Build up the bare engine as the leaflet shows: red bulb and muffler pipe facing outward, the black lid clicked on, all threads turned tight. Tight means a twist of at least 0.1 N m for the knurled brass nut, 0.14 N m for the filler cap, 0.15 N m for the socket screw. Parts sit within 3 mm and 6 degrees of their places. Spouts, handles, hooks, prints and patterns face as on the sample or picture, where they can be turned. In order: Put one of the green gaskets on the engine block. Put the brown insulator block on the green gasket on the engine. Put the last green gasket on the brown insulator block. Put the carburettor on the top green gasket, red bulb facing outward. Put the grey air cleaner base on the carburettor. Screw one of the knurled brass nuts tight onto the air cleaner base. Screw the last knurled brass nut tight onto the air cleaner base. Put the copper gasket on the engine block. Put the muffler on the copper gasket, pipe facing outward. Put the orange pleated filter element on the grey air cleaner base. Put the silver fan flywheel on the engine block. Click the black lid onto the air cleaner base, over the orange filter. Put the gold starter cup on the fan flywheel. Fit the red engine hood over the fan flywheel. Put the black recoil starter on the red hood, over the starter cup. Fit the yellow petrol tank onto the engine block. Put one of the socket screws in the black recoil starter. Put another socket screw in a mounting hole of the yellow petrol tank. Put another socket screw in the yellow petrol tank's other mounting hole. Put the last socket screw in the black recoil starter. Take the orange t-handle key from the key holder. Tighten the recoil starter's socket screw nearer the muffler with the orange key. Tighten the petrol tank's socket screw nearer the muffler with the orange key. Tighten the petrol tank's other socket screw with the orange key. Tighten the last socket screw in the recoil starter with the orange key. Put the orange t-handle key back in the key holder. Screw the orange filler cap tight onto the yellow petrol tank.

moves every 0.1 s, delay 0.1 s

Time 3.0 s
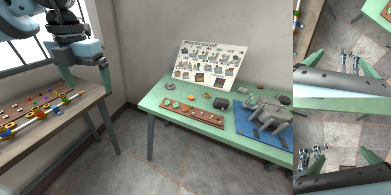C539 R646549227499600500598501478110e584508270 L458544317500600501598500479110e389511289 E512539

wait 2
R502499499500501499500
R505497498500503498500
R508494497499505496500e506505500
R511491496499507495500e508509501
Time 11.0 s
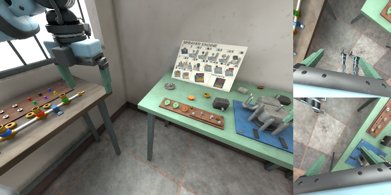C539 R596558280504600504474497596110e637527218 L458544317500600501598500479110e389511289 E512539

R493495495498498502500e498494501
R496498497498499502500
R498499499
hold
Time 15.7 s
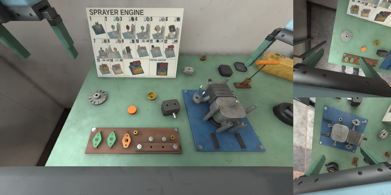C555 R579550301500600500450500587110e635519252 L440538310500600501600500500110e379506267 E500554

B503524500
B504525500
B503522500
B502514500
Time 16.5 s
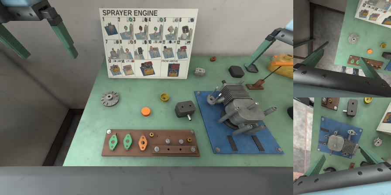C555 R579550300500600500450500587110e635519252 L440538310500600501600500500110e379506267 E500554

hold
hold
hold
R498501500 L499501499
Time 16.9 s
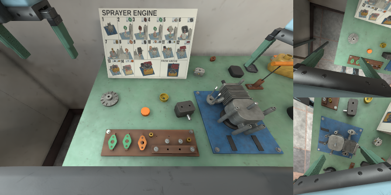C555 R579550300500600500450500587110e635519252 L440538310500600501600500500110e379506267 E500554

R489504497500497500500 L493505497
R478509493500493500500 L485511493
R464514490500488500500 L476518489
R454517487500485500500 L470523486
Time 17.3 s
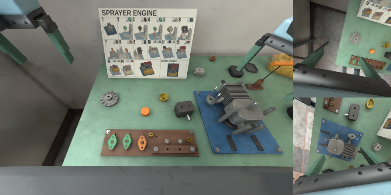C555 R573553298500600500444500583110e634518254 L436542308500600501600500500110e376508265 E500554

R449519486500484500500e480491527 L467526485
R449520485500484500460 L468525485
R450520485500485500460 L477518489
R450520486500485500460 L486511493
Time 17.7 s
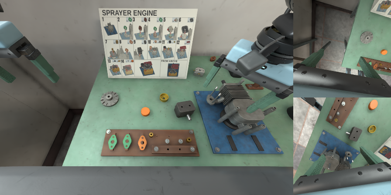C555 R551561292500600500426500567101e626515266 L422552302500600501600500500110e366517255 E500554

R450520486500484500460e462494534 L494504497
R450520486500484500461e458495533 L498501499
R450520486500484500500e454499532
R450520485500484500500e450502530
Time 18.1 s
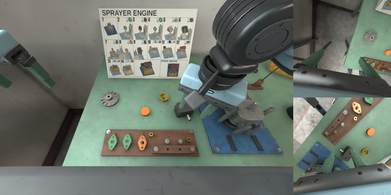C555 R529570286501600500412501547043e609514281 L420554300500600501600500500110e363520251 E500554

R450520485500484500500e448505527
R450520486500485501500e446505522
R450520486500485501500
R450520486500484500500
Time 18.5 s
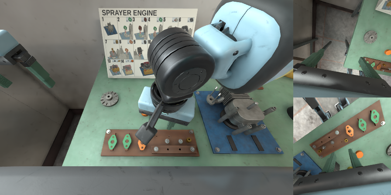C555 R508579279501600500403501525040e586515293 L420554300500600501600500500110e363520251 E500554

R450520486500484500500
R453519487501485500500
R465516490501489501500e461506501
R479511494500494501500e479504500
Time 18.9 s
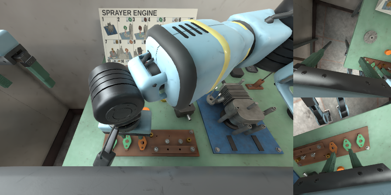C555 R487588273502600500400502502040e561520298 L420554300500600501600500500110e363520251 E500554

R492505498500497501500
hold
R500500500
hold
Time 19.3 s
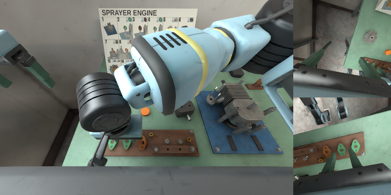C555 R483590272501600500400501498040e555521298 L420554300500600501600500500110e363520251 E500554

R500501500
R501505500
R501510499
R500512499
R500511499
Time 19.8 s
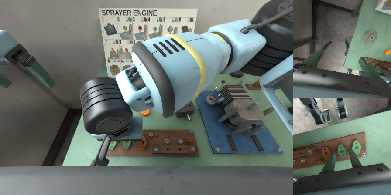C555 R483593271501600500400501498040e555523298 L420554300500600501600500500110e363520251 E500554

R500506500
hold
hold
R500500500500500500497
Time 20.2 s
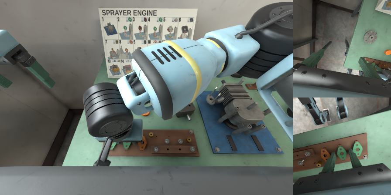C555 R483595271500600500400500498040e554525298 L420554300500600501600500500110e363520251 E500554

hold
R500500500500500500497
hold
R500500500500500500497
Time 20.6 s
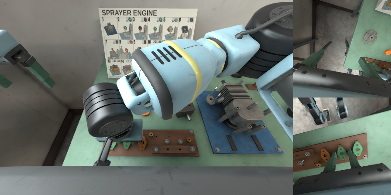C555 R483595271500600500400500498034e554525298 L420554300500600501600500500110e363520251 E500554

hold
R500500500500500500497
hold
R500500500500500500497
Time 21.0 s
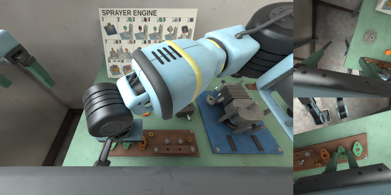C555 R483595271500600500400500498029e554525298 L420554300500600501600500500110e363520251 E500554

hold
hold
hold
R500492500
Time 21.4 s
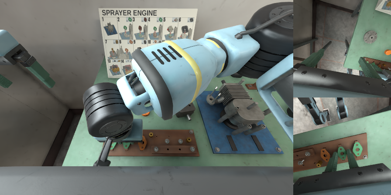C555 R483595271500600500400500498029e554525298 L420554300500600501600500500110e363520251 E500554

R500485500
R500484500
R500488500
R500493500
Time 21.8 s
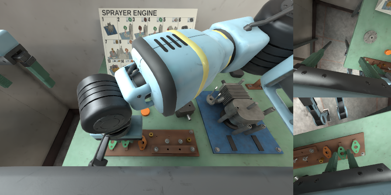C555 R483589271500600500400500498029e555522298 L420554300500600501600500500110e363520251 E500554

hold
R500500500
hold
B500499500
B503495500
B509487500
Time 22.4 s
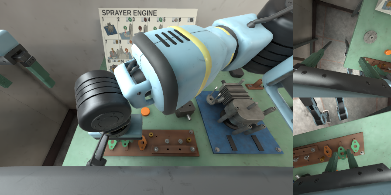C555 R483588271501600500400501498029e555521298 L420554300500600501600500500110e363520251 E500554

B515479500
B518475500
B518475500
B514479500
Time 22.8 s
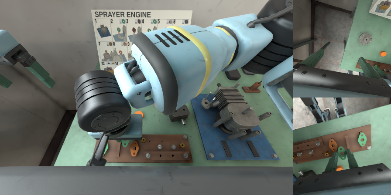C555 R483588271501600500400501498029e555521297 L420554300500600501600500500110e363520251 E500554

B508487500
hold
hold
hold
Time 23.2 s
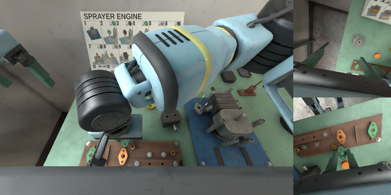C555 R483588271500600500400500498029e555521297 L420554300500600501600500500110e362520251 E500554

hold
hold
hold
hold
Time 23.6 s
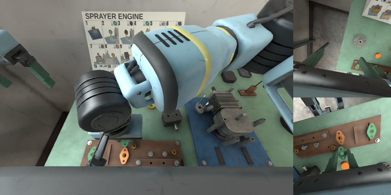C555 R483588271500600500400500498029e555521298 L420554300500600501600500500110e363520251 E500554

R502489501
R508480503
R524479510
R539484517
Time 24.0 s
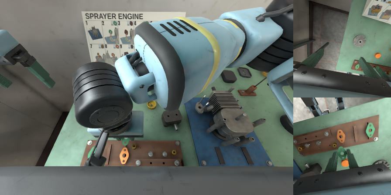C555 R485584272500600501400500498029e557519297 L420554300500600501600500500110e363520251 E500554

R547487520e553495495
R548489521e553495491
R548489521
R548490521
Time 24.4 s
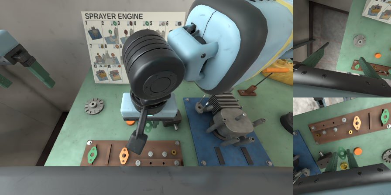C555 R503578280500600500400500498029e579517295 L420554300500600501600500500110e363520251 E500554

R548490520
R547490520e545502479
R547490521e543501476
R548490521e541503474
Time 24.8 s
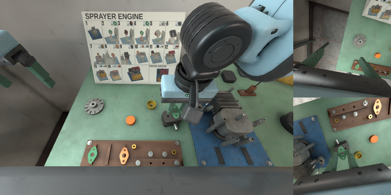C555 R524573289500600500400500498029e601519287 L420554300500600501600500500110e363520251 E500554

R548492521e537506474
R546496520e532507475
R532504514500500499500
R518509508
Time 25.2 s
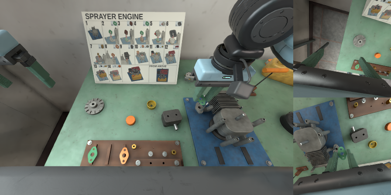C555 R545570299500600500400500498029e618521276 L420554300500600501600500500110e363520251 E500554

R507507504
hold
hold
hold
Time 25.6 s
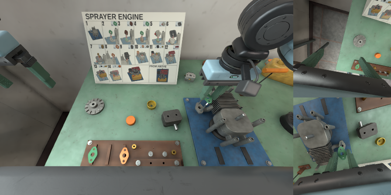C555 R549573301501600500400501498029e621523274 L420554300500600501600500500110e363520251 E500554

R499501500
R499503499501500500500
R500504499
R500503500501500500500
R500503500
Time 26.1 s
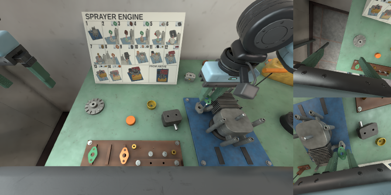C555 R549574301501600501400501498029e621524274 L420554300500600501600500500110e363520251 E500554

R500504500
hold
R500501500
hold
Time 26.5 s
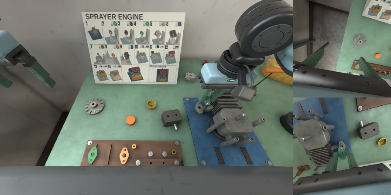C555 R549575301501600501400501498029e622524274 L420554300500600501600500500110e363520251 E500554

hold
R500511500
R500521500
R500525500
R500524500
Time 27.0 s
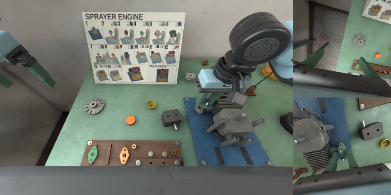C555 R549581301501600501400501498029e622527274 L420554300500600501600500500110e363520251 E500554

R500518500
R500511500500500500510
R500505500500500500507
hold
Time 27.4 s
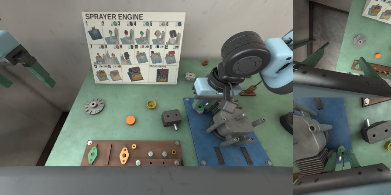C555 R549588301501600501400501498039e622531274 L420554300500600501600500500110e363520251 E500554

hold
hold
hold
R500487500e501491499
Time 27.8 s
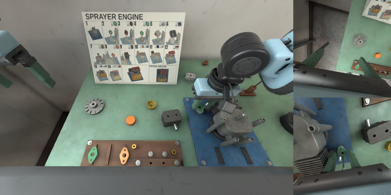C555 R549588301501600501400501498036e622531274 L420554300500600501600500500110e363520251 E500554

R500473501500502501500e500484497
R502461507499511501500
R506458513497520500500
R508472519496529501500
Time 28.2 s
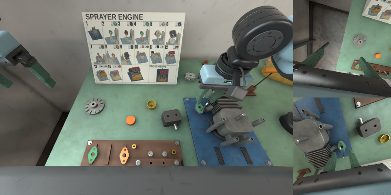C555 R550575303500600500400500509036e622526274 L420554300500600501600500500110e363520252 E500554

R509489523496534502500e498493500
R510499525496536502500
R510502525497537502504
R510504525497537503500
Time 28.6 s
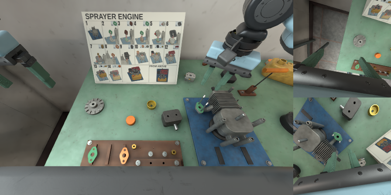C555 R554570313497600495418500557036e621522274 L420554300500600501600500500110e363520251 E500554

R510504525497537503500
R510506525498537503500e500500500
R509507526499537504500
R509507527499536504500
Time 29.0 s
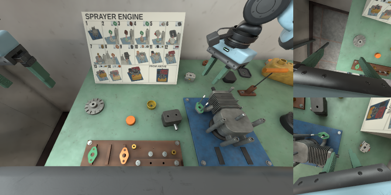C555 R558572324489599495461500592040e621524274 L420554300500600501600500500110e363520251 E500554

R509508526499536504500
R509508527500537504500
R510508527501537504500e501501499
R511508527502536504500
